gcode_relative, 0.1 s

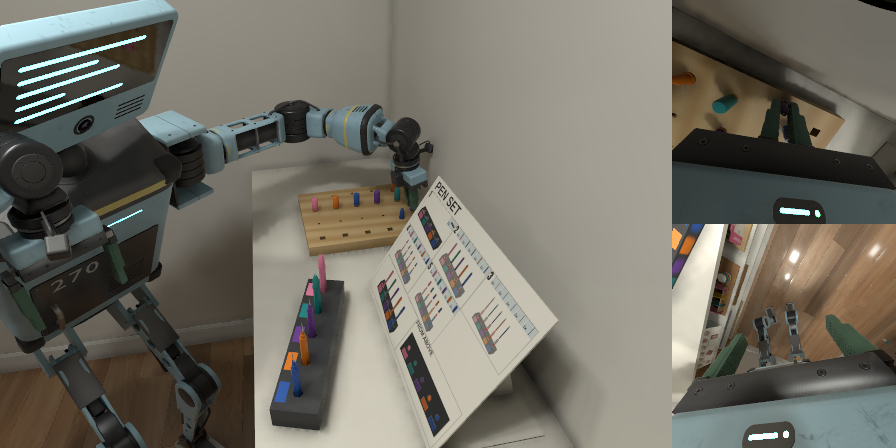R 347 -115 1065, 0 0 -100, 0 -100 0, 110. L 436 696 858, 9 16 -98, 87 -49 0, 12. Base. Camera 952 -259 1489, -54 65 -54, 79 62 -4

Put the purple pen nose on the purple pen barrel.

T2 G91 G1 X1.5 Y-8.5 Z11.2 A0.0 B0.0 C1.2 S0.0
